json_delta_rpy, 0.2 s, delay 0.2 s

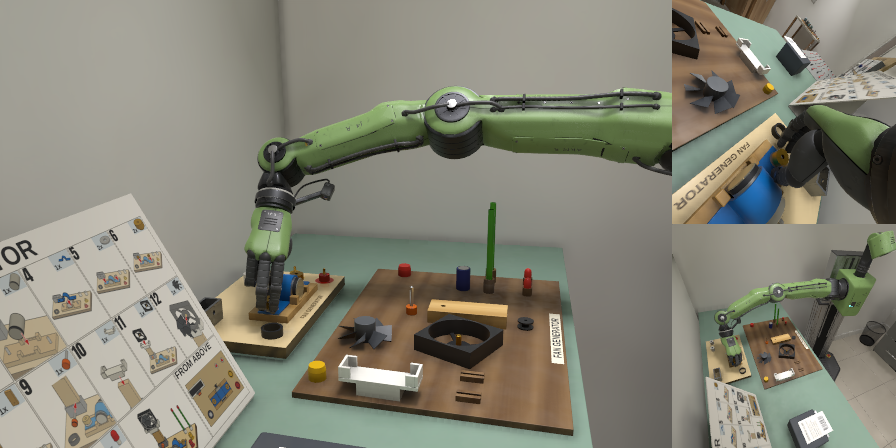R 341 -729 58, 7 -14 -99, 89 45 0, 32, tips 15 23 124, 24 71 126, 6 70 125, -10 40 66. Base. Camera 1083 -176 428, -83 -48 -27, -49 87 -3

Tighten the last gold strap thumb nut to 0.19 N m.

{"arm": {"position": {"x": 0.1, "y": 0.2, "z": -0.6}, "rotation": {"roll": -4.2, "pitch": -3.7, "yaw": 7.7}, "grip": 0.34}}
